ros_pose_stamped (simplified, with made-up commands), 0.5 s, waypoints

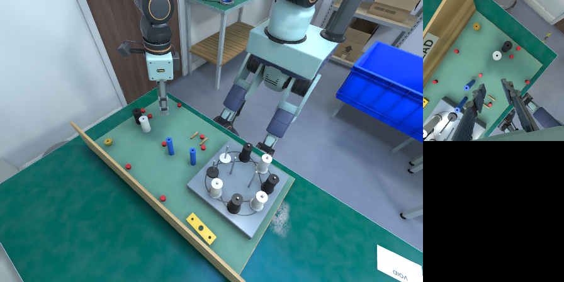R 485 -158 160, 5 -6 -100, -60 -80 2, 44. Base. Camera 760 233 589, -49 -34 -80, -63 77 6
pose: {position: {x: 0.4850, y: -0.1576, z: 0.1599}, orientation: {x: 0.948, y: -0.315, z: 0.031, w: 0.021}}
gripper: {position: 0.0442}
base: {forward: 0.0000, left: 0.0000, turn_left: 0.000}

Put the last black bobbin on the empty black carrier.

pose: {position: {x: 0.5192, y: -0.2800, z: 0.1198}, orientation: {x: 0.835, y: -0.548, z: 0.041, w: 0.026}}
base: {forward: -0.0001, left: -0.0001, turn_left: 0.000}
